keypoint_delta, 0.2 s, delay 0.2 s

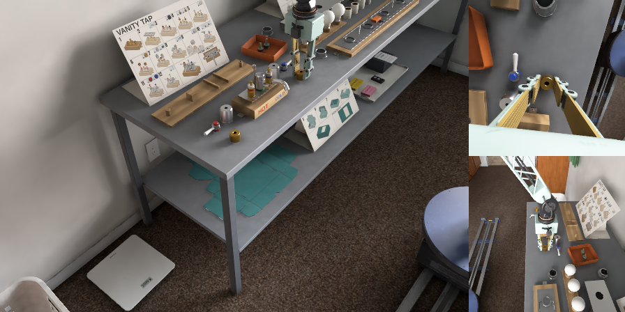R 215 1009 1538, 0 100 0, 75 0 -66, 36. Base. Camera 1842, -3 69 72, 100 5 0

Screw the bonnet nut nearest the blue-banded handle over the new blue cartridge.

R500494500506501495494501505 B500500500
